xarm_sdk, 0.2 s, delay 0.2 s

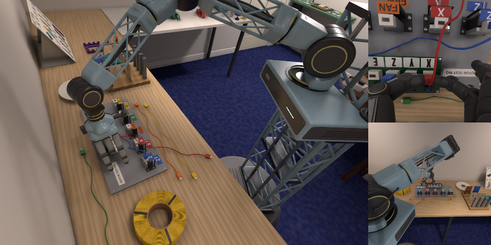R 783 77 68, -13 -2 -99, -44 90 4, 11, tips 0 -20 157, 30 94 176, 0 15 159, -30 94 176. Base. Camera 601 589 762, -14 -68 -72, -99 7 12
arm.set_servo_cartesian([783.3, 76.5, 68.4, 177.5, -7.2, -153.5])
arm.set_gripper_position(63)
arm.move_thumb(0.0, -19.6, 157.0)
arm.move_index(30.3, 94.0, 175.9)
arm.move_middle(0.0, 15.0, 158.8)
arm.move_ring(-30.3, 94.5, 176.4)
base.move(0.0, 0.0, 0.0)

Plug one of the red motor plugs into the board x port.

arm.set_servo_cartesian([783.0, 75.6, 57.7, 177.3, -6.4, -153.5])
arm.set_gripper_position(0)
arm.move_thumb(0.0, -1.7, 147.2)
arm.move_index(30.3, 94.7, 175.8)
arm.move_middle(0.0, -12.1, 142.0)
arm.move_ring(-30.3, 95.0, 176.3)
